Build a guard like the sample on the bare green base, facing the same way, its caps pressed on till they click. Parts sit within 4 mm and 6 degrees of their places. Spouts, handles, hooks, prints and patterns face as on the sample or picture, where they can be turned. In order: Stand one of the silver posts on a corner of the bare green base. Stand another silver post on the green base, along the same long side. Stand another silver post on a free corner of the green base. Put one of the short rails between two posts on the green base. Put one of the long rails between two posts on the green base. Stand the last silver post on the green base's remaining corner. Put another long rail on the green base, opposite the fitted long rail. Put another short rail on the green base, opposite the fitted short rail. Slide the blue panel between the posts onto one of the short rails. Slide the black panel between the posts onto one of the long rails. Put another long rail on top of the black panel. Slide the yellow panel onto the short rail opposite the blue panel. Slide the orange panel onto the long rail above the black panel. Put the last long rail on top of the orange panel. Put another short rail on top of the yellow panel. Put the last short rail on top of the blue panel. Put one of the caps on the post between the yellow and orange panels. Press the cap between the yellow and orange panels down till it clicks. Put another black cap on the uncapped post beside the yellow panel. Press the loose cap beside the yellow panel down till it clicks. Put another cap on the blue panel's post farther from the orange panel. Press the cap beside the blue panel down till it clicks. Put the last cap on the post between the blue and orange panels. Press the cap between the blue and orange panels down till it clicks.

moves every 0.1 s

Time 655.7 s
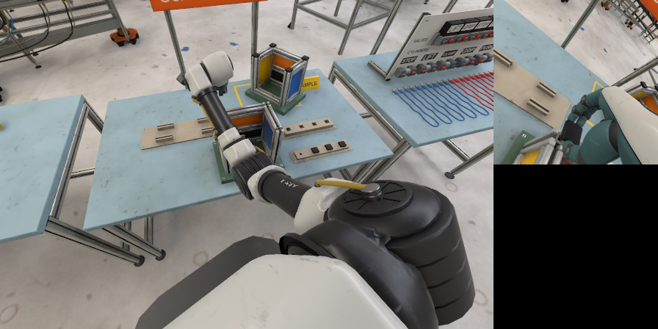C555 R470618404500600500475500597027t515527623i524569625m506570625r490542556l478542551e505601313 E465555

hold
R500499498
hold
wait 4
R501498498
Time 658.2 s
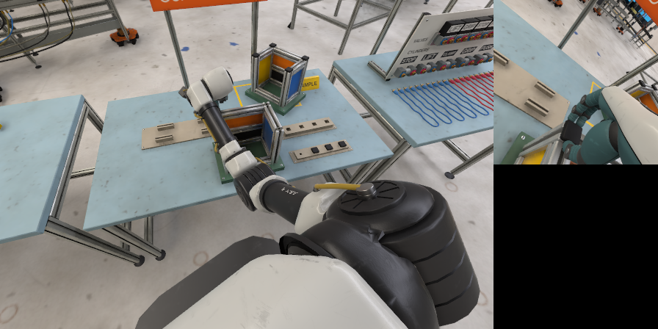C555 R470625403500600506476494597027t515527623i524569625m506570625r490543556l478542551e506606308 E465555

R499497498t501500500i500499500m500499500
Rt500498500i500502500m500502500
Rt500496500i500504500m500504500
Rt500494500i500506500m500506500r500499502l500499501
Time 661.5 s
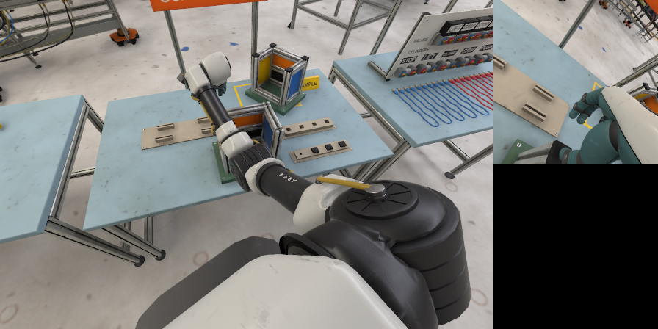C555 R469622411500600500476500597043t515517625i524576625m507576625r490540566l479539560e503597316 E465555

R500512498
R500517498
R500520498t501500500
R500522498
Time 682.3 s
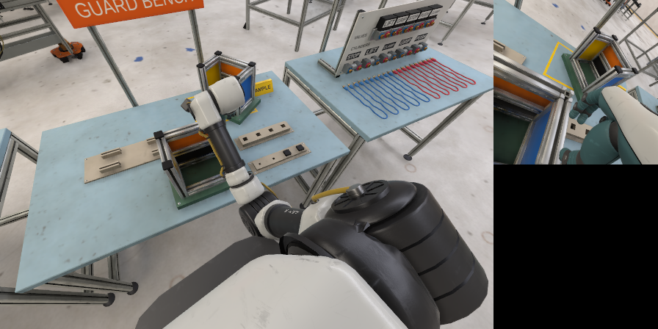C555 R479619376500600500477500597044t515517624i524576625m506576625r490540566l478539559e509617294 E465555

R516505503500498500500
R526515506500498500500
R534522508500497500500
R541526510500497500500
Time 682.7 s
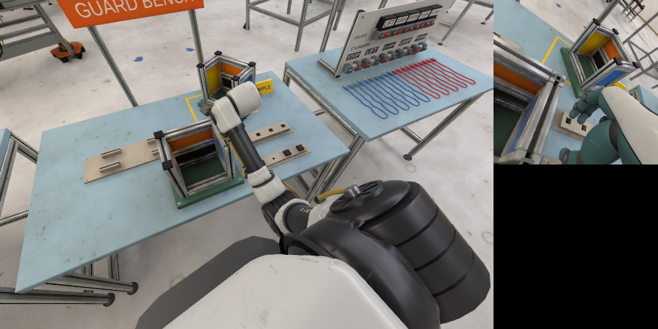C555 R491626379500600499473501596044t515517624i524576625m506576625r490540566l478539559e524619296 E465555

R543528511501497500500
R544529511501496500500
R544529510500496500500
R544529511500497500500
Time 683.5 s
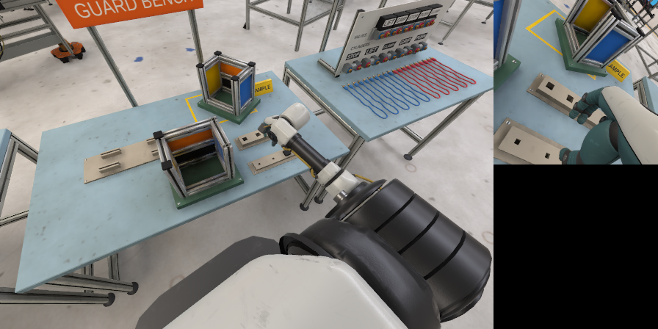C555 R526651389500600500463500593044t515517624i524576625m506576625r490540566l478539559e571609295 E465555

R544529512500497500500
R543529512501497500500
R541531511501496500500
R531531508
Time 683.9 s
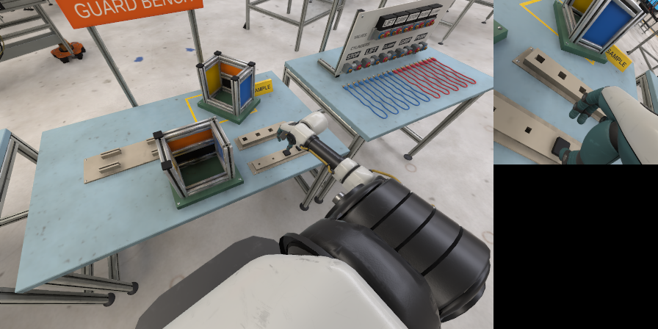C555 R544664394500600500459500591044t515517624i524576625m506576625r490540566l478539559e579604296 E465555

R519529505
R508523502
R501514500
R499506499500499499500
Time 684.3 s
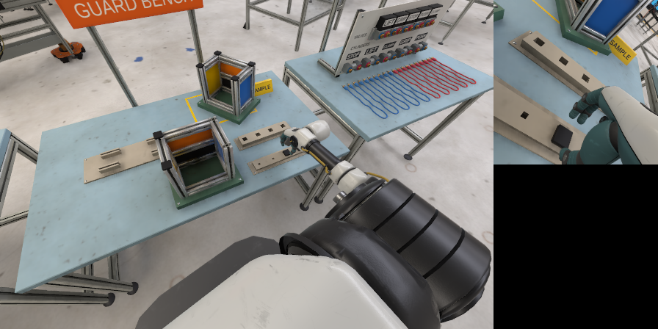C555 R547673395500600500459500591044t515517624i524576625m506576625r490540566l478539559e575606297 E465555

hold
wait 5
R499498500
hold
hold
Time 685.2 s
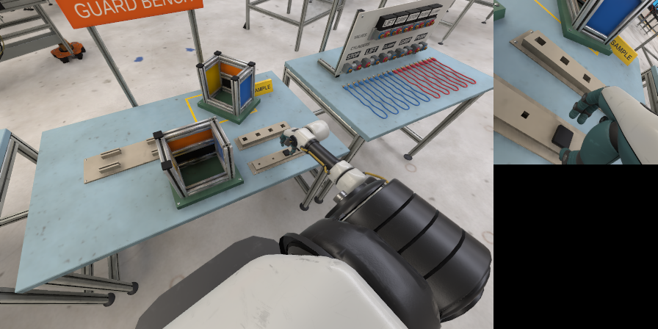C555 R547673395500600500458500591044t515517624i524576625m506576625r490540566l478539559e575606297 E465555

hold
R500502499
R500506499
R500510499
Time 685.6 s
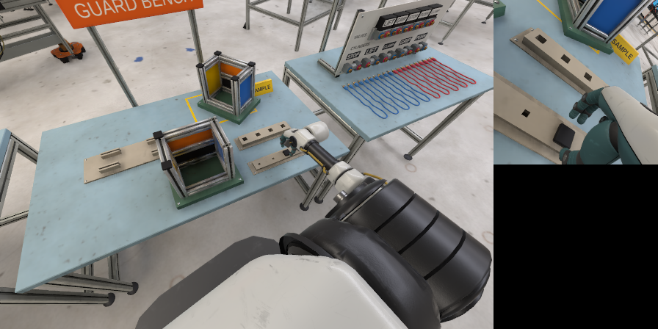C555 R547675395500600500458500591044t515517624i524576625m506576625r490540566l478539559e574607297 E465555

R499513500501501500500
R499512500
R499509499500500500500
hold
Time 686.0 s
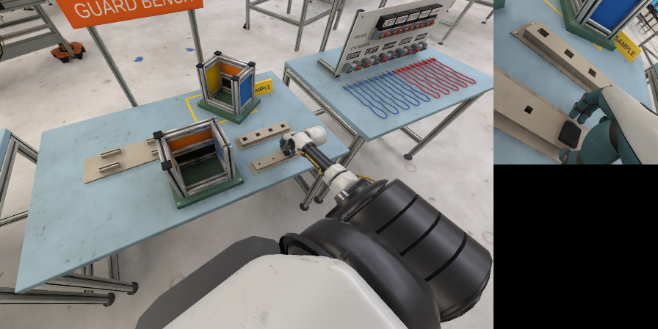C555 R548680395500600500458500591044t515517624i524576625m506576625r490540566l478539559e570609297 E465555

hold
R499498499
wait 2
Rt500505500i500495500m500496501
hold
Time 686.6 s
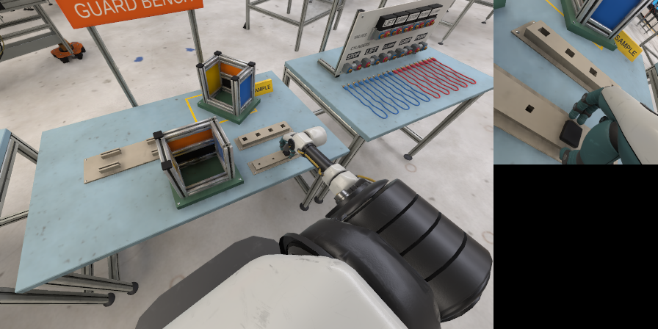C555 R547680395500600500458500591039t515519625i524573625m506574625r490540566l478539559e570609297 E465555

Rt500505500i500495500m500495500
Rt500505500i500495500m500494500
Ri500495500
Rt500505500i500495500m500499500
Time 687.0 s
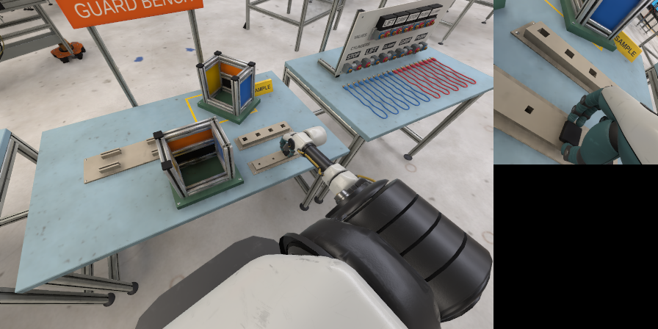C555 R547680395500600500458500591030t515524625i524569626m506571626r490540566l478539559e570609297 E465555

Rt500501500i500499500m500498499
Rt501506499i499497499m500495498
Rt501511497i499494498m500492497r500500497l501500498
Rt501515496i499492498m500491497
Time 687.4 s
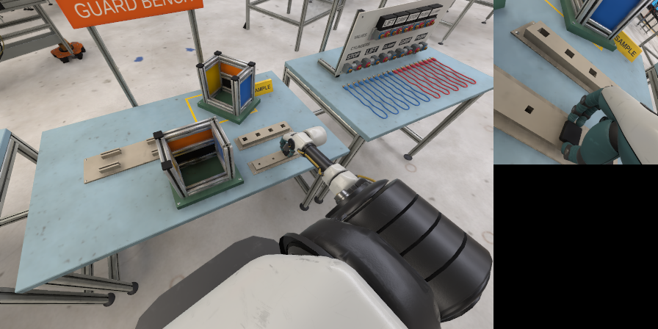C555 R547680395500600500458500591030t515525624i524569626m506571626r490540564l479539558e570609297 E465555

Rr500500497l501500497
Rr500500497
Rr500500497l500500498
Rr500500497l500500498
hold
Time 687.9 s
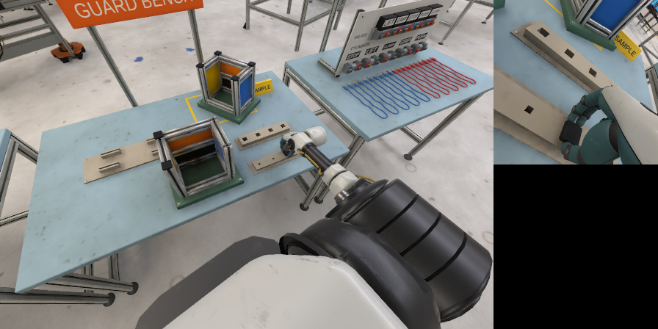C555 R547680395500600500458500591030t515525624i524569626m506571626r490540560l479539555e570609297 E465555

Rr500501497l500501498
R500496499
R500492499
R499483499r499501499l500501498
R499474499
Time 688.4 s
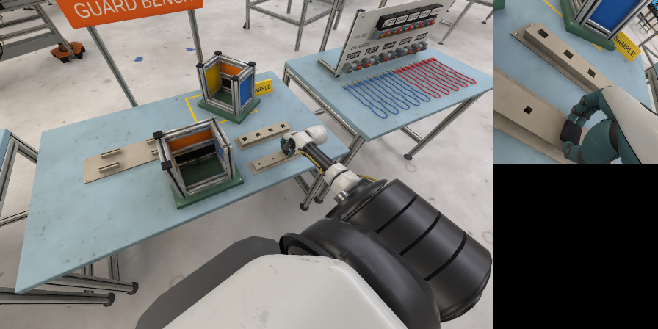C555 R547678395500600500458500591027t515527624i524568625m506569625r490541557l478541552e572608297 E465555

R494467497
R486462492t502513497r500501499l500501499
R475460487
R467462483
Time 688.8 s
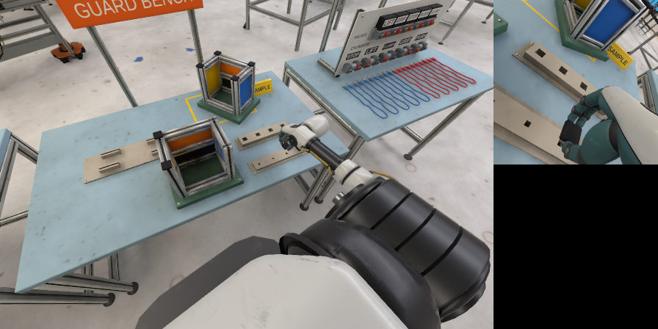C555 R542664393500600500458500591027t515527624i524568625m506569625r490542556l478542551e579604295 E465555

R461465480
R459466479
R459466479
R459466479
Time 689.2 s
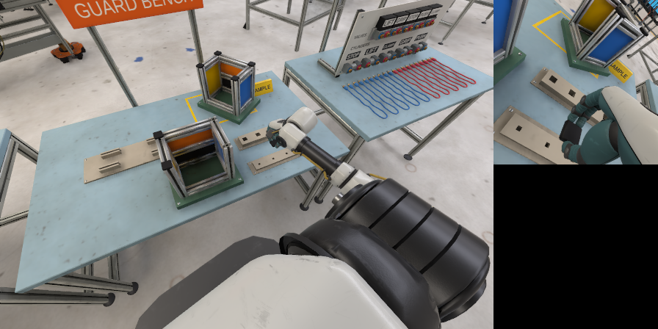C555 R527650385500600500458500591027t515527624i524568625m506568625r490542556l478542551e578606293 E465555

R459466479
R459466479
R459466479m500495498r500501499
R459466479
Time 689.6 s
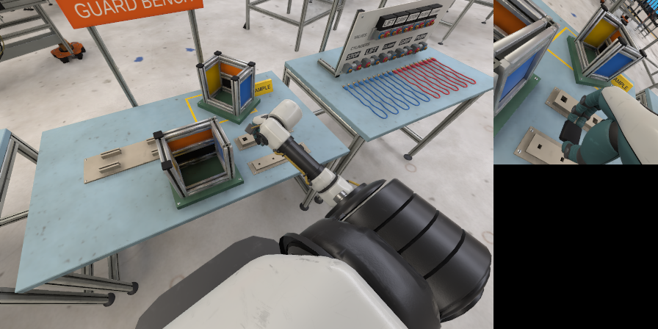C555 R511637376500600500459500591027t515527624i524568625m506568625r490542556l478542551e565614292 E465555

R459466479
R459466479
R460467479
R462469480
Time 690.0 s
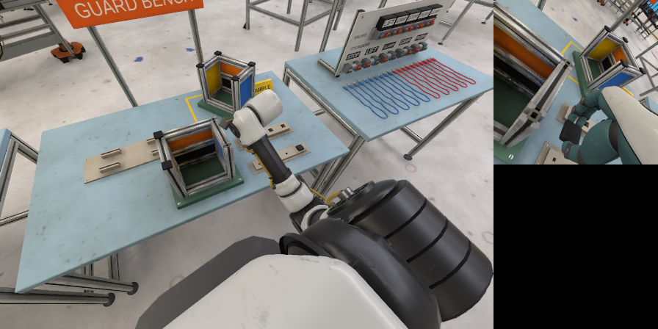C555 R495623368500600500458500591027t515527624i524568625m507569625r490543555l478542551e538622291 E465555

R467473482
R474479486
R483488491
R491500495
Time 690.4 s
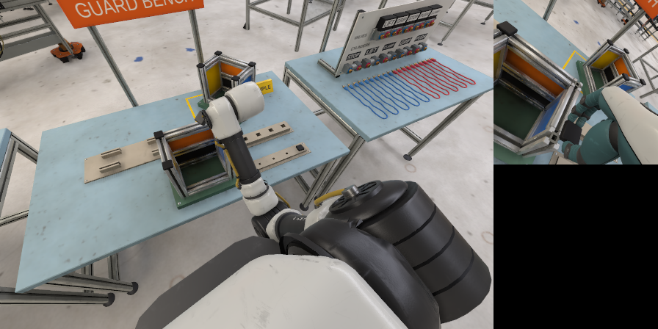C555 R484615363500600500458500591027t515527624i524568625m507569625r490543555l478542551e517621289 E465555

R496508497
R499511498
R499508498
R499504498
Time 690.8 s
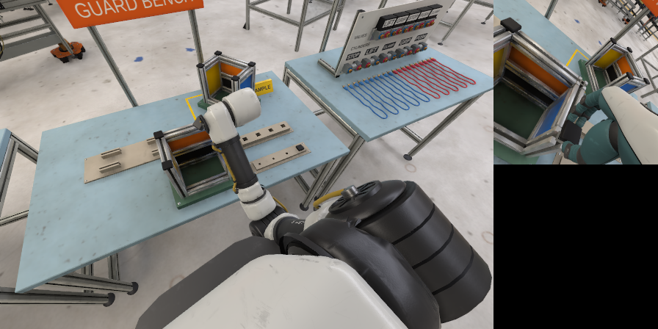C555 R483619362500600500458500591027t515527624i524568625m507569625r490543555l478542551e516622286 E465555

hold
hold
hold
R500502499502501500500
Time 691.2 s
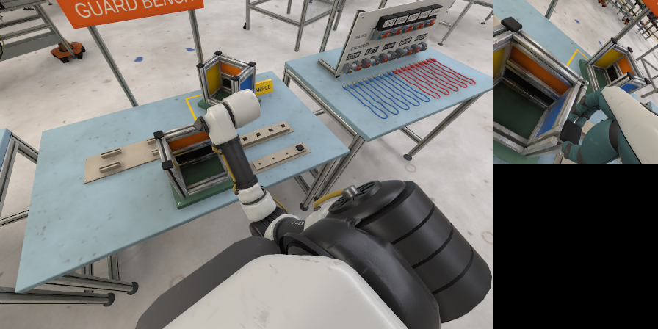C555 R483620362500600500458500591027t515527624i524568625m507569625r490543555l478542551e516622285 E465555

R500505498503501501500
R500508497503501501500t501513496m499495499
R500508498
R500508498
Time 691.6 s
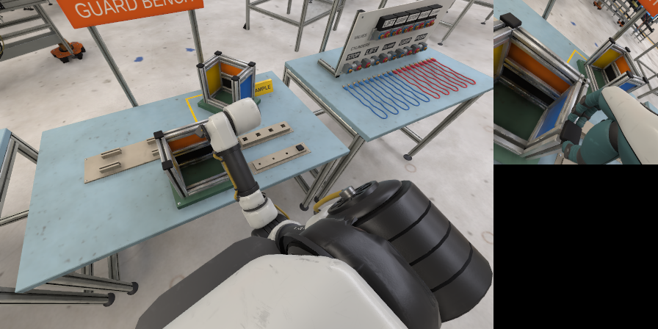C555 R483623362499600503459497591027t515527624i524568625m506569625r490543555l478542551e517624281 E465555

R500506499501500500500
hold
hold
hold
hold
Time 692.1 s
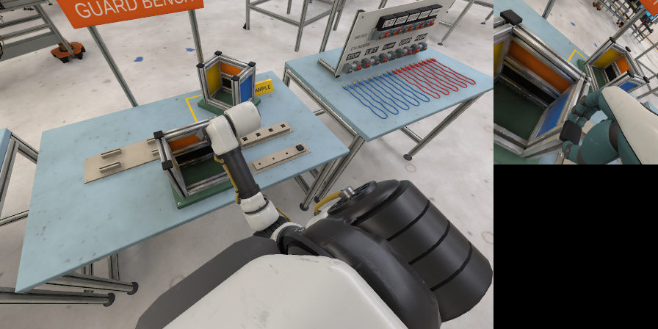C555 R483625362499600504459496591027t515527624i524568625m506569625r490543555l478542551e518624280 E465555

R499498499t500510498i499494499m500496500
R499497499t500503500i500498500m500499500
Rt500499500i500501500m500501500
Rt500497500i500503500m500503500
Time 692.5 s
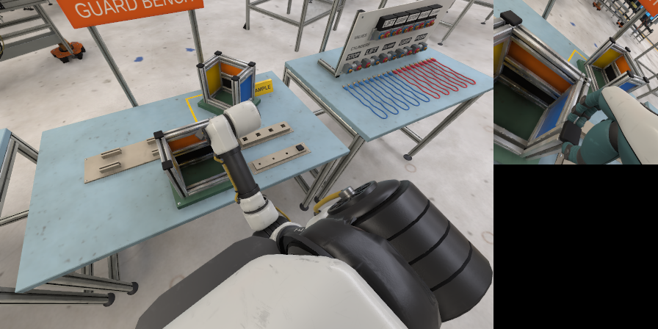C555 R483624362499600504459496591030t515525624i524569626m506570626r490543555l478542551e518624280 E465555

Rt500496500i500505500m500505500
Rt500493500i500507500m500506500r500498504l500498504
Rm500504499r500499503l500499503
Rr500498507l501498506
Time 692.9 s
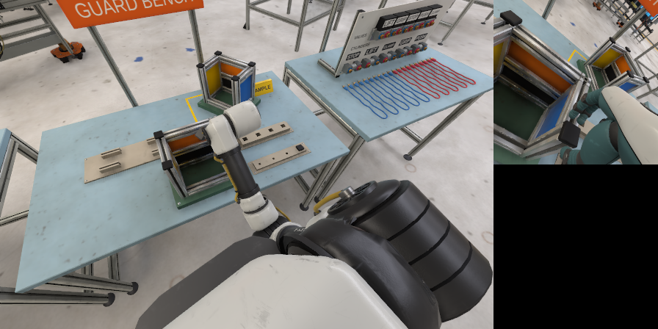C555 R483624362499600504459496591042t515518624i524576626m506576625r490541559l478541554e518624280 E465555

Rr500499504l501500503
R499497499l500500503
R499494499i500499499r500500502l500500502
R499490501r500500502
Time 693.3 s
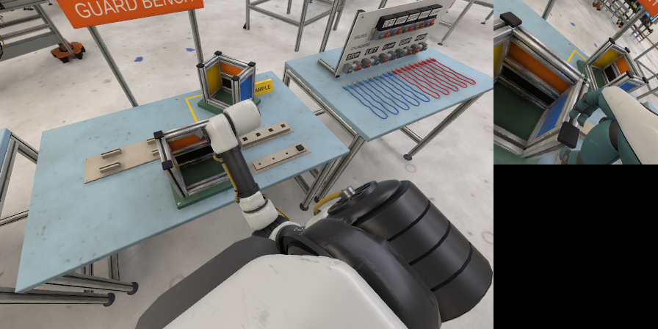C555 R483623362499600504459496591043t515518624i524576625m506576625r490540563l478540558e517624280 E465555

R498488503499500500500r500500502
R496489508498500499500r500500502l500500501
R493493514498500499500r500500502
R492496516498500499500
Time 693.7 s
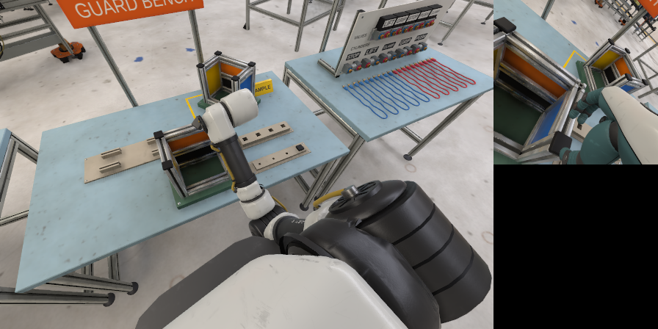C555 R481620366500600502459498591043t515518624i524576625m506576625r490540566l478540559e516622286 E465555

R494498512l501499501
R496498506499500500500
hold
R499498499
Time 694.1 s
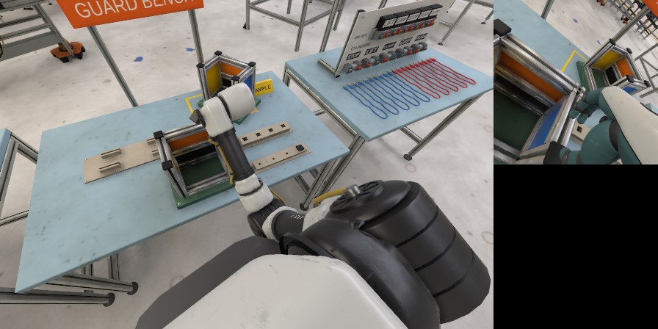C555 R480620369500600500459500591043t515518624i524576625m506576625r490540566l479539560e515620290 E465555

hold
hold
hold
R500502499
R500505498
